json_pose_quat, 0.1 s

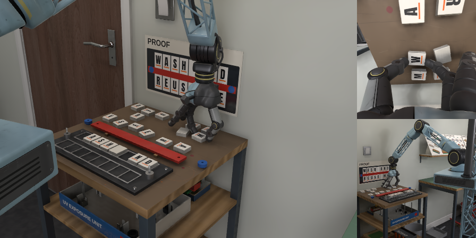R 795 -164 23, 0 -1 -100, 39 92 -1, 38, tips 0 -32 175, 30 116 165, 0 30 177, -30 119 162. Base. Camera -215 -483 524, 85 34 -40, 38 -92 2
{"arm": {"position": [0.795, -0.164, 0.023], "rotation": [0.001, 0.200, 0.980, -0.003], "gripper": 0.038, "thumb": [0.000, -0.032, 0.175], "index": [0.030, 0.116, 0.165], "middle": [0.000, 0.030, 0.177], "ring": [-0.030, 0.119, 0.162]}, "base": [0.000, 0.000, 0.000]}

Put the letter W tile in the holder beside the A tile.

{"arm": {"position": [0.794, -0.163, 0.039], "rotation": [0.001, 0.200, 0.980, -0.004], "gripper": 0.023, "thumb": [0.000, -0.018, 0.171], "index": [0.030, 0.111, 0.169], "middle": [0.000, 0.008, 0.171], "ring": [-0.030, 0.111, 0.168]}}
